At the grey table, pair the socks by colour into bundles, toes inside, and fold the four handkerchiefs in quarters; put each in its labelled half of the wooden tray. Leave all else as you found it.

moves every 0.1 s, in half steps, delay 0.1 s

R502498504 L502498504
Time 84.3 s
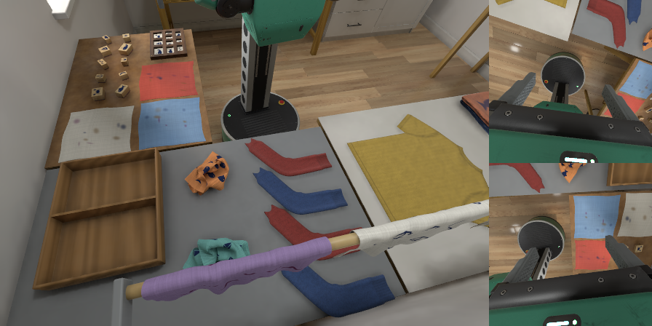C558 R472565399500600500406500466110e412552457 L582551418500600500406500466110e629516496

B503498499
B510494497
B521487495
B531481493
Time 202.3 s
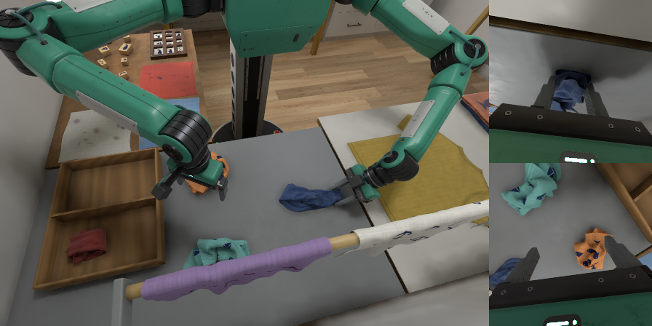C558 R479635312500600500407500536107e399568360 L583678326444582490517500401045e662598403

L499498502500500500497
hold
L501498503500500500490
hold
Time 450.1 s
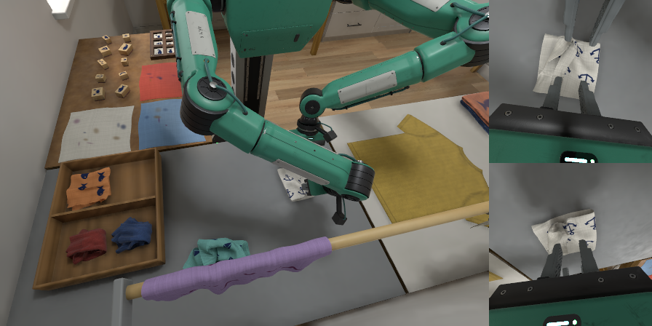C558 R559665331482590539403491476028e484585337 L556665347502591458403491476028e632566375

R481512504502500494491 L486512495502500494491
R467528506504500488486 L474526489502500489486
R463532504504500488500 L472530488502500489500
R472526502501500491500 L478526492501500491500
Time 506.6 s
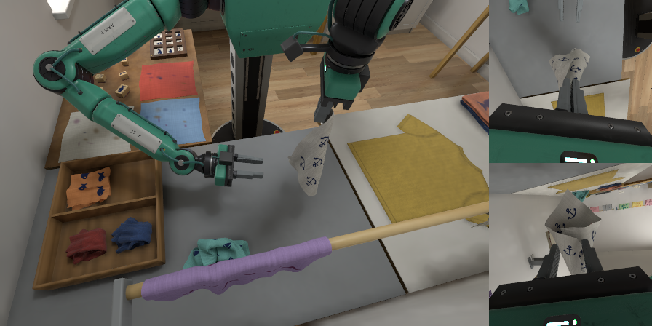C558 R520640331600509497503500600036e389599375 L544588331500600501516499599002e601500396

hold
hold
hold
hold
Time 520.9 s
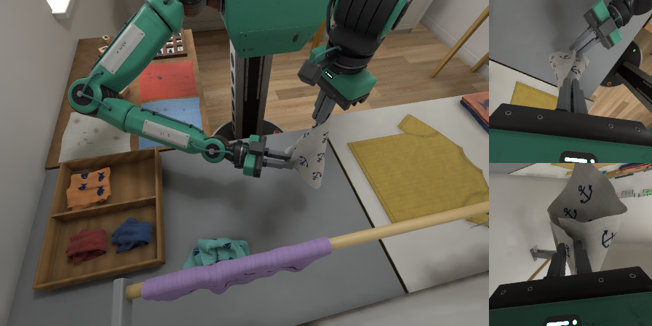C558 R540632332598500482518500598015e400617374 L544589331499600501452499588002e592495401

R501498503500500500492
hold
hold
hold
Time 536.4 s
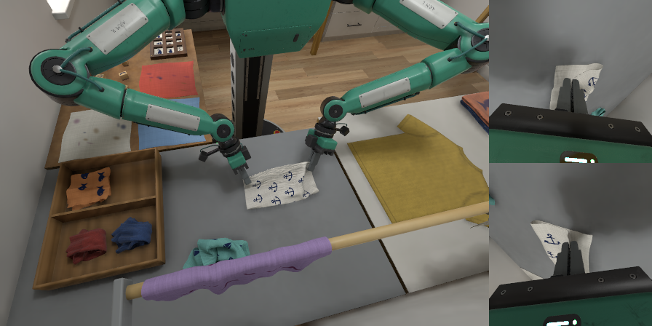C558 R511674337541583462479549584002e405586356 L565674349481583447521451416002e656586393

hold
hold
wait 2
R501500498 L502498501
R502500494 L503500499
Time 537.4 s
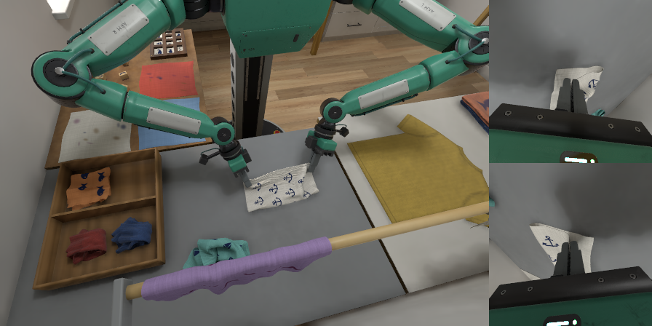C558 R511675335541583462479549584002e406586355 L566675349481582447521450416002e656587394

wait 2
R499498502498502499510 L501498503500500500510
R499498502498502499508 L501498503500500500508
R501498503500500500500
hold
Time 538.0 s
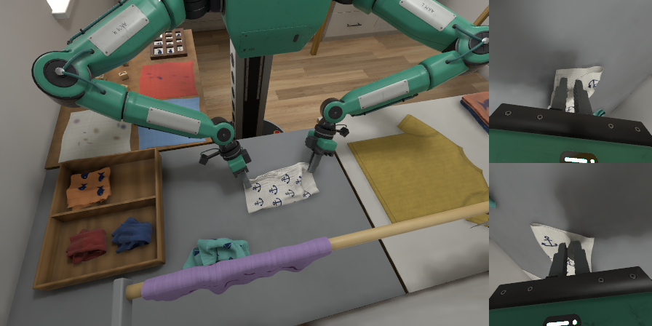C558 R511675335541582461480550584011e406587356 L566675349481583447521451416012e656587394

R502498501500500500508 L502498501500500500509
hold
hold
hold
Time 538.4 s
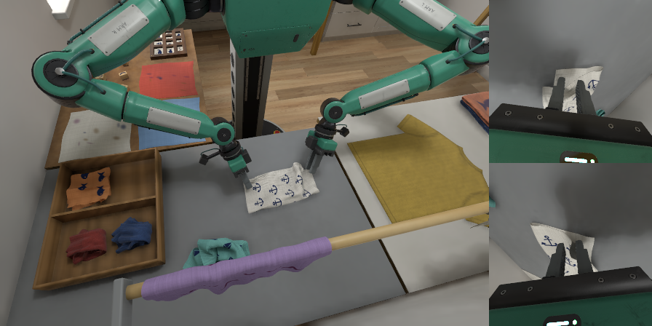C558 R512675335541583461480550585017e406587356 L566675349481583447521451416019e657587394

R501498503499500502506 L499496502500500500505
R501496503
hold
hold
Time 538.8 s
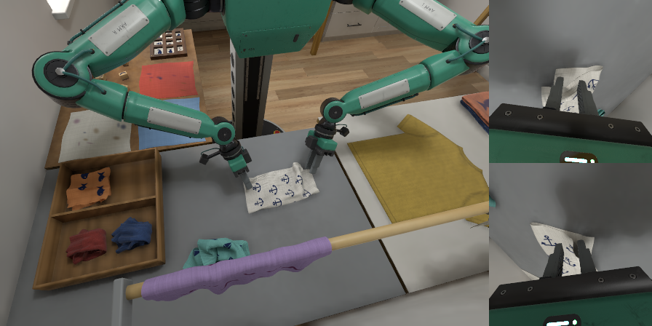C558 R512675335541583461480550584023e406587355 L566675349481583447521451416024e656587393

R494484508 L503486509
R488472514500500500504 L506474516500500500505
R486468517 L508472520
R486468517 L506474519
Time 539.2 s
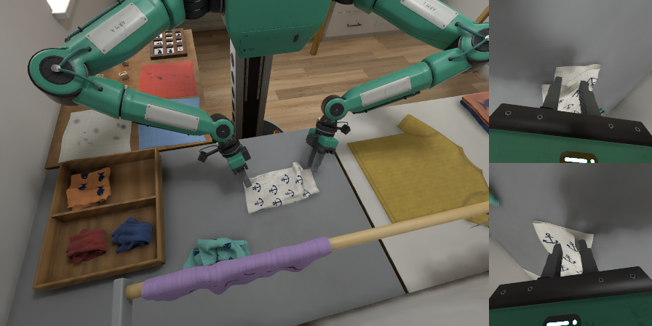C558 R511673336541583461480550584027e404585357 L566673350481583447521451416029e658585394

R487470515 L508474517
R488472514 L509474516
R493482510 L504484512
R497494505500500500503
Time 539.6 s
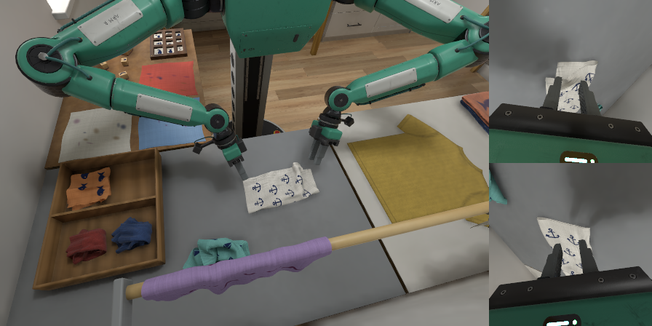C558 R507666340541583461480550584027e400582360 L568666354481583447521451416029e661582397

hold
hold
hold
hold
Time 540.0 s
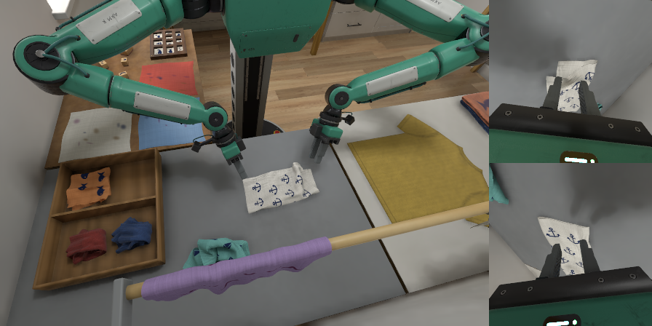C558 R507665340541583461480550584030e399582361 L568666355481583447521451416029e661582397

R502492497504492501500 L497496501503512495500e492470487
R505488489512482501500 L493492500510522490500
R507486486512480501500 L489490498511524488500
R508486488512480501500 L491494499511524488500
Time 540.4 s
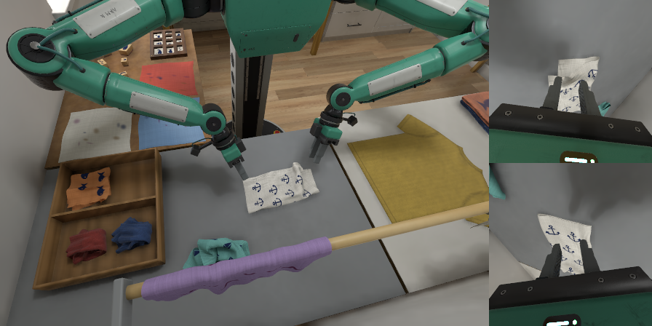C558 R507664338543585469472545585030e399578360 L567665355480586453510454412029e659576395

R510486490511478502500e513466487 L493494500511524488500e478468482
R510486490511478502500e513478487 L493494500509524487500e485482487
R511488491512478504500 L493496500509524487500
R514488490512478504500e520496485 L493496500509522487500
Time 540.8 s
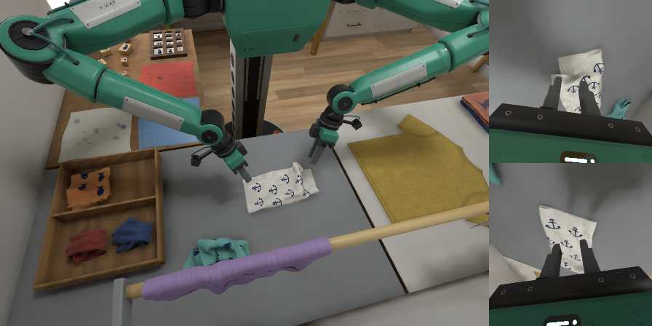C558 R509661335546588484458537583030e401571358 L565664354481591464489461409029e655569390

R514490490509478504500 L493496500506522487500
R515492493509478504500 L492496502505524486500
R517490492509478504500 L493498500505524486500
R517490492508476503500 L493498500505522486497
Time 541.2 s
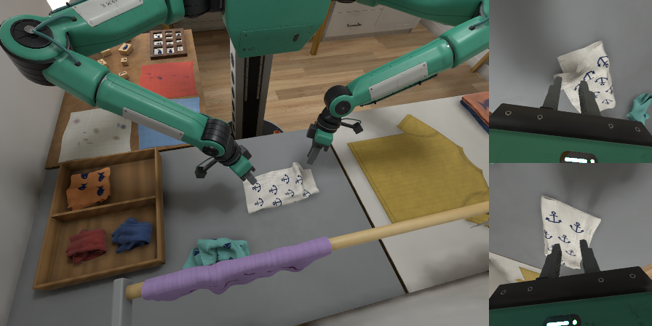C558 R513659333544590499443529577030e406569354 L563664353484595472469468411029e648562385

R517492492507476505500 L492498502505522486500e472490484
R517494492508476506500 L493498500503520485500e482508488
R519494494508476506500 L494498501502520487500
R521496495507476505500 L494498501502522487500
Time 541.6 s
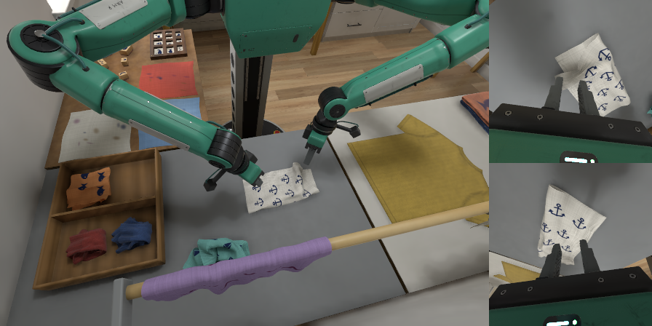C558 R516658331541591511430523568030e412569350 L561664353490597477453475415026e642559382

R521496495507476505500 L494498501500522486500
R519496494507476505500 L493498500500522486500
R521496495505474506500 L492498502497522486500
R522498493505472506500 L493500503497522486500
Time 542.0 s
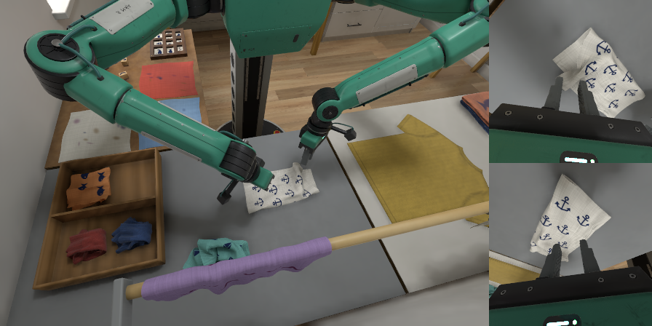C558 R520657329534591523418518554030e420570346 L560663352497598479437481425026e636556378

R525500493505470506500e560504473 L493502503497524486500
R529500493504468508500 L492504502496524485500
R533500494504466508500 L492506502493526485500
R535502495504464508500 L492508502493528485500
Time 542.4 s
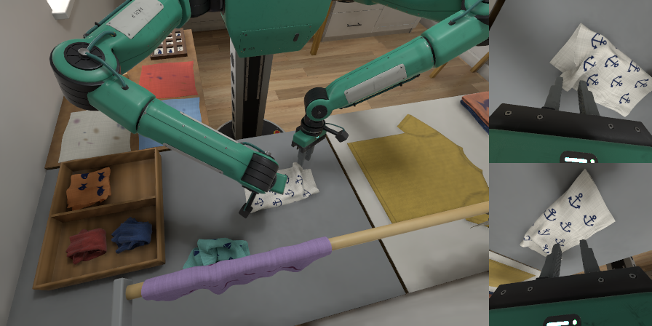C558 R526658328523591533407511534030e432571341 L558664352504597477423488438026e628554375

R538500494503464507500 L493508503490526486500e478514490
R539500496503464507500 L493510503489526488500e493532493
R540502498503464507500 L493512503491526489500e488524492
R542502499501466506500 L493512503491524489500e478508490
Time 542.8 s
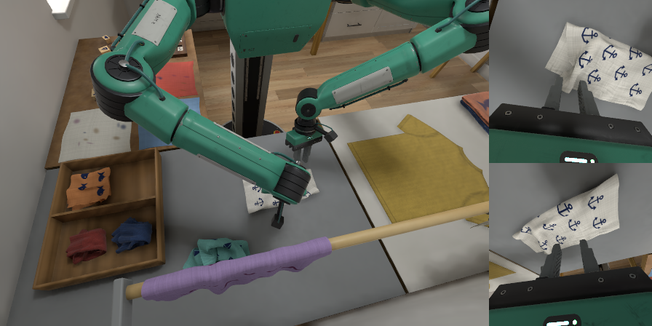C558 R534658326508591541400505507030e448574336 L556666352508595469411494456026e623557372

R537502499501470506500 L493512503492520490500e480508491
R536502498501476506500 L492512504493516493500e492524494
R533504501499480504500 L496512502493514495500e508530498
R532504503499486504500 L496510502495510497500e510532500
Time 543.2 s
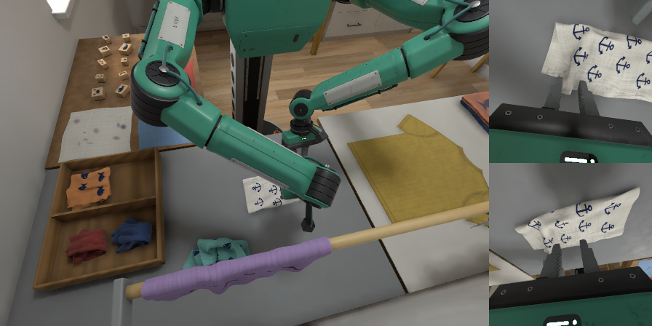C558 R544659326493590542402501482030e464575335 L555670352510592462404499472026e620560370

R528502505499492502500 L499508502497506498500
R524502507 L499510502
R522502508 L499508502
R522504508 L499508502
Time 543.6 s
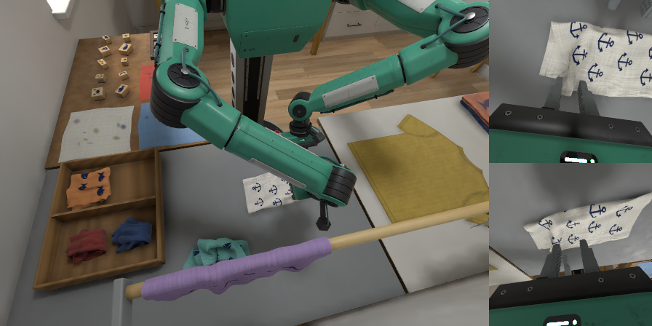C558 R550660327490590541403500477030e472577335 L555672352510591460403500476026e621564370

R520506506 L501508503
R520506506 L501508503
R520504506 L499508502
R518504505 L499510502
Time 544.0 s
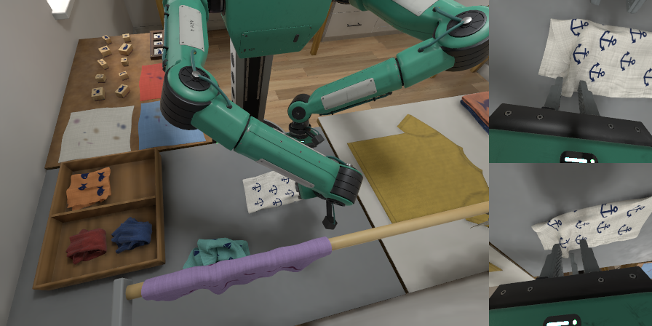C558 R554662328490590541403500477030e477578336 L555674352510591460403500476026e620566370

R517504507 L499508502
R517504507 L499508502
R515506506 L501508503
R514508507 L501508503
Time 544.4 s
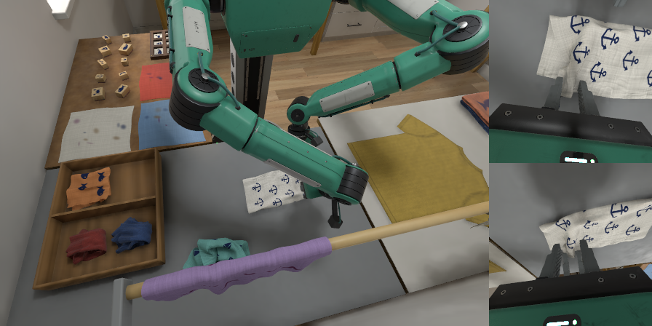C558 R558663329490590541403500477030e481580336 L554677352510591460403500476026e620568370

R513506509 L499508502
R510506507 L499508502
R505502503
hold
